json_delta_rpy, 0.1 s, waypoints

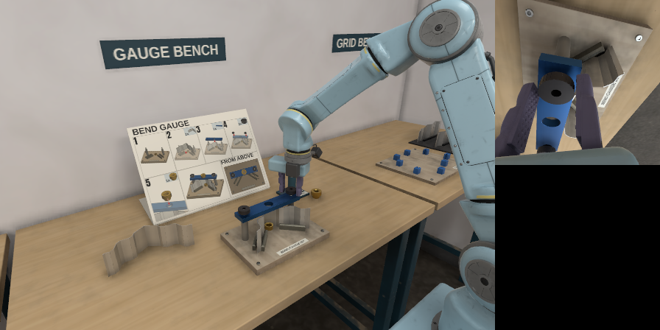R 508 51 114, 0 -1 -100, -91 -42 0, 38. Camera -10 550 492, 77 -51 -39, -56 -83 -3

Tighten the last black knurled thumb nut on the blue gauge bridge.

{"arm": {"position": {"x": 7.1, "y": -7.3, "z": 0.0}, "rotation": {"roll": 0.1, "pitch": 0.2, "yaw": 35.1}}}
